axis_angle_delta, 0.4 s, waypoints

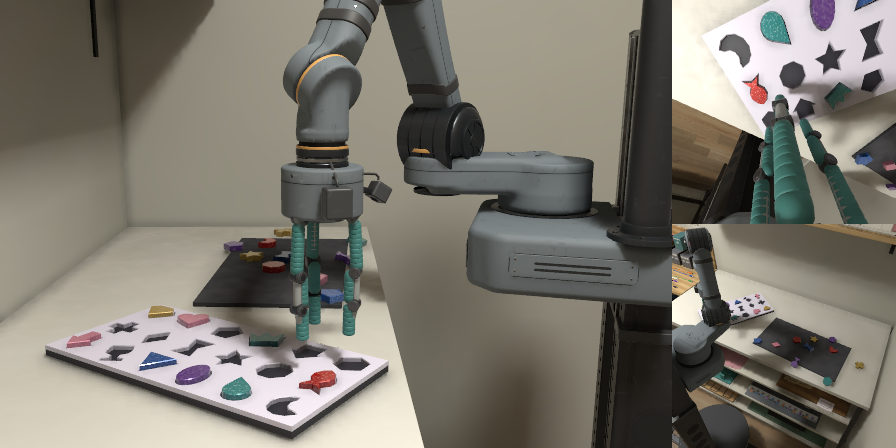R 323 278 895, 0 1 -100, 100 6 0, 53. Base. Camera 73 1086 1197, 27 -94 -20, -96 -28 0

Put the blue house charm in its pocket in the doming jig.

position: 4.1 -15.9 0.4; rotation: -0.03 0.01 -1.00 22.2
